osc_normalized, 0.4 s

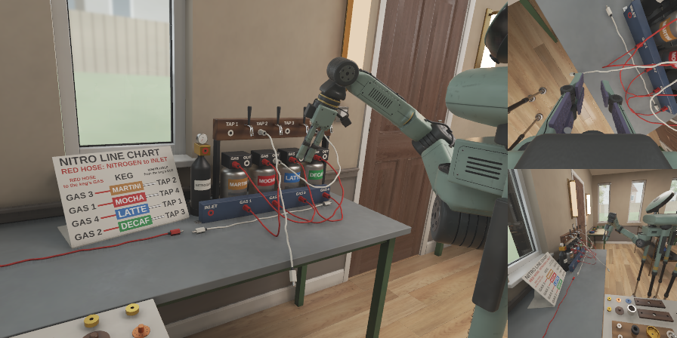R 647 91 1081, 27 20 -94, 86 -49 14, 29. Base. Camera -99 704 1271, 83 -49 -25, -50 -87 5

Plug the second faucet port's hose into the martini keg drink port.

[0.000, 0.000, 0.000, 0.000, 0.000, 0.000, 0.51, -0.574, -0.005, 0.002]
